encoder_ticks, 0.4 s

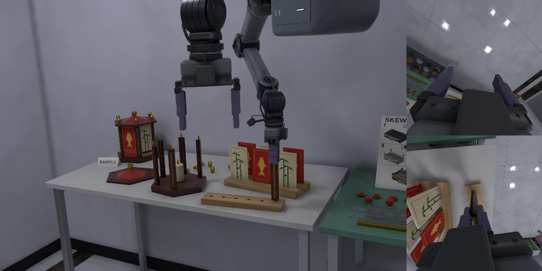R joints -12 61 -78 125 3 -63 -60, 38 -220 185, 0 0 -100, 62 78 0, 18. L joints 115 55 -128 112 -69 7 -147, 440 330 462, 0 0 -100, 94 -34 0, 94. Torso joints 728. Base. Camera 681 1125 628, -27 -94 -23, -96 29 -5
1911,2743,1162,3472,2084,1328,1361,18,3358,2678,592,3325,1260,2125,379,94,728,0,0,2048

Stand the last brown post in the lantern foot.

1924,2836,1234,3555,1892,1340,1428,0,3358,2677,592,3325,1260,2125,380,94,728,0,0,2048
